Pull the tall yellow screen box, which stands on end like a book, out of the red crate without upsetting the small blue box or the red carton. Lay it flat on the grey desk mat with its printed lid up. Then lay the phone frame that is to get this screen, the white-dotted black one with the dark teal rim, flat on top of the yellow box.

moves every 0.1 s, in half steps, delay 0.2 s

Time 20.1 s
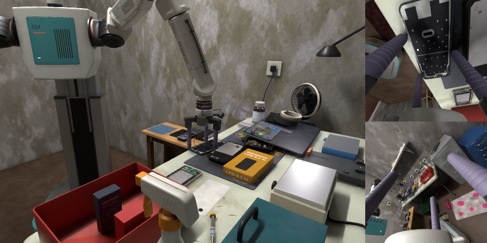C518 R257504396582507443443508418116e210504530 L522601470502600498570497428105e479450472

L512456486e464472486
L520446473
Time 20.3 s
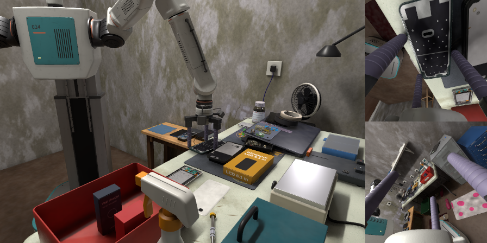C518 R258504396582507443443508418116e210504530 L523599470502600498570497428105e479449472

L534448451502498501500
L549458432502496501500
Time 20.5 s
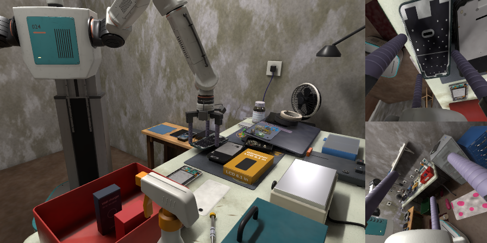C518 R258504396582507443443508418116e210503530 L524593468502600498570497428105e476447471

L557472420502496501500
L562484416502494501500e491538473
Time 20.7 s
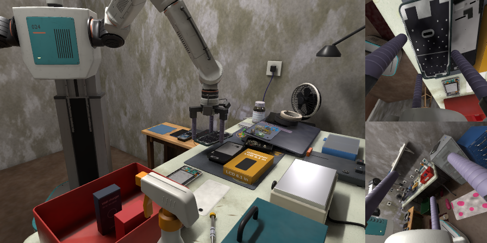C518 R257504396582507443443508419116e210504530 L528587462501600498570498429105e472445468

L563492414500494500500e500550474
L561500413500494500500e512556482
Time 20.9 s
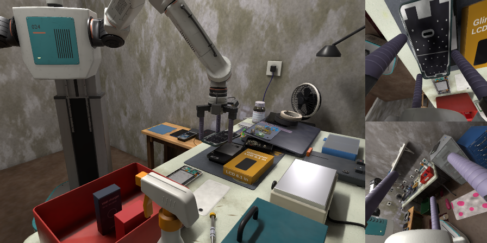C518 R257504396582507443443508418116e210504530 L534585454501600499572499430105e470448465

L558512418e520564487
L554520425500496500500e525566495
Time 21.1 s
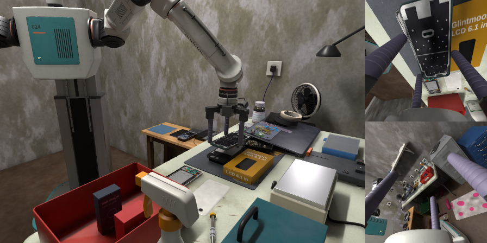C518 R258504396582507443443508418116e210504530 L541584444500600500573500432105e471454462

L546530437497496501500e523568498
L537538450e521564501
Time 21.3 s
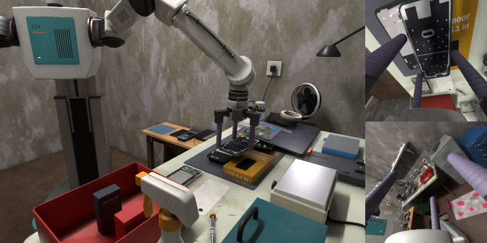C518 R257504396582507443443508419116e210503530 L547585436500600501574501433105e473462461

L524538468498498499500
L512526486
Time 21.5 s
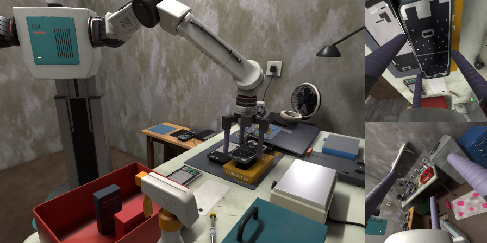C518 R257504396582507443443508419116e210503530 L553589428499600500575501434105e478474461

L503514495
L503506499
